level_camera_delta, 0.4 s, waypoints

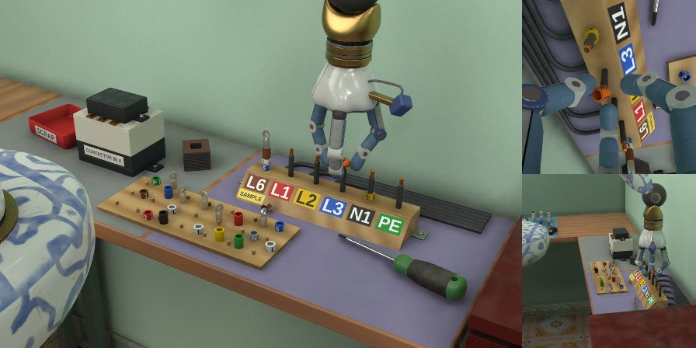R 114 447 848, 0 100 0, -97 0 -23, 25, tips 0 -21 147, 18 10 146, -18 10 146. Base. Camera 1243, 0 48 88, 100 -1 0

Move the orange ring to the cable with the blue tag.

R498499500500501500499t500502500i499499500m501499500 B500500500
